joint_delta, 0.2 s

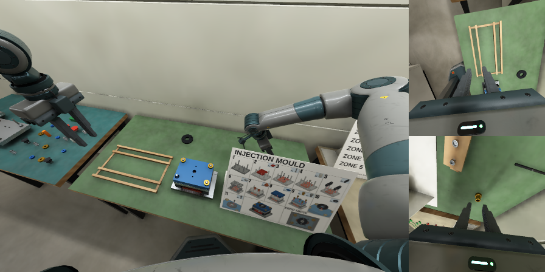R joints 93 42 -126 109 -111 91 -16, 538 -405 936, -2 -57 -82, 100 -3 0, 33. L joints 119 66 -106 122 -74 93 -54, 476 358 1197, 0 0 -100, 94 -33 0, 33. Torso joints 820. Base. Camera 135 -7 1543, 67 -7 -74, -10 -100 0

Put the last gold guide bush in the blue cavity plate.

R492500499497492494502500 L500500500501500500500500 B500500500
